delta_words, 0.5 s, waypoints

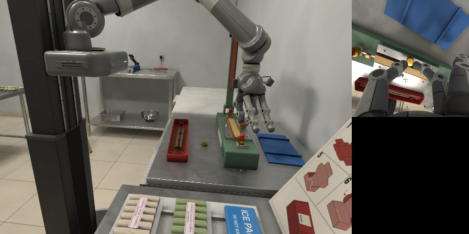R 265 259 775, 0 100 0, 25 0 -97, 11, tips 0 -18 176, 30 116 165, 0 16 178, -30 121 161. Base. Camera 366, 1 32 95, 100 -3 0

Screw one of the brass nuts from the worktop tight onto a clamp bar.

R away 1 ccw 64 open 2t500499500i500510492m500501500r500504496 B500500500
